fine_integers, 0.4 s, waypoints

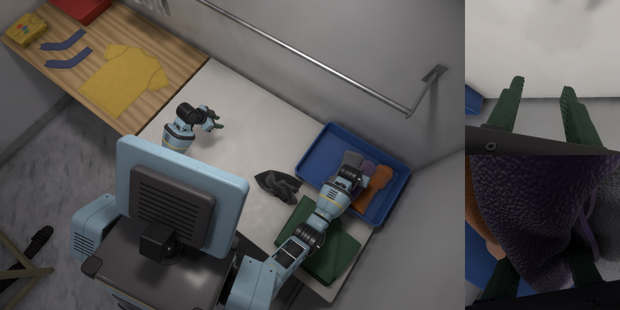R 649 -564 54, 31 -46 -83, 23 89 -40, 43. L 634 131 168, 41 -40 -82, 69 72 0, 40. Base. Camera 150 -195 1267, 30 17 -94, 39 -92 -5
64856,-56430,5427,2139,26935,-6355,4294,63395,13108,16790,9575,23731,-3071,3976,0,0,0

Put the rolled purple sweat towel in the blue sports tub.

64933,-56337,5737,2141,26937,-6361,5883,63402,13110,16786,9575,23732,-3072,3976,1,10,0
